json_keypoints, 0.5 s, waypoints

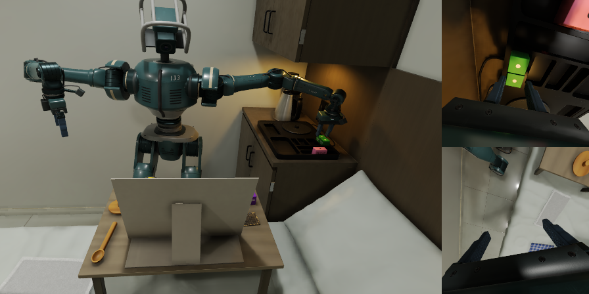R 361 -328 1057, 0 0 -100, 79 61 0, 110. L 41 787 976, -23 -3 -97, 13 -99 0, 41. Base. Camera 1296 263 1494, -89 1 -45, -2 100 7
{"right": {"points": [361.2, -327.8, 1176.6, 309.6, -367.5, 1056.6, 412.6, -288.1, 1056.6]}, "left": {"points": [68.5, 790.0, 1092.5, 45.0, 756.7, 975.6, 36.9, 816.8, 975.9]}, "base": [0.0, 0.0, 0.000]}

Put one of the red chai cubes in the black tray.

{"right": {"points": [360.8, -327.9, 1176.7, 309.5, -367.7, 1056.7, 412.3, -288.1, 1056.8]}, "left": {"points": [121.6, 708.7, 1104.5, 95.1, 680.8, 986.9, 101.5, 741.1, 986.8]}}
